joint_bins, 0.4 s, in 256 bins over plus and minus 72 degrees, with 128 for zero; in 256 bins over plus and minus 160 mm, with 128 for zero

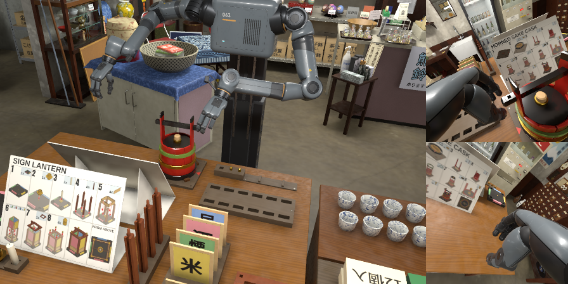R joints -51 65 24 120 46 -41 35, 364 -559 276, 0 0 -100, 94 -34 0, 38, tips 17 19 123, 26 74 125, 6 74 124, -13 40 67. L joints 21 27 -65 116 -5 -72 84, 458 -58 248, 5 -30 -95, -100 0 -5, 27, tips 17 -25 124, 25 -68 125, 6 -68 125, -13 -40 66. Torso joints 871. Base. Camera 1661 328 938, -82 -23 -51, -29 96 4

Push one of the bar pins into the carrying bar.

128 128 128 127 128 128 128 102 128 128 128 128 128 128 128 128 128 128 128 128 123 132 126 133 124 128 130 72 128 128 128 128 128 128 128 128 128 128 128 128 128 128 128 128
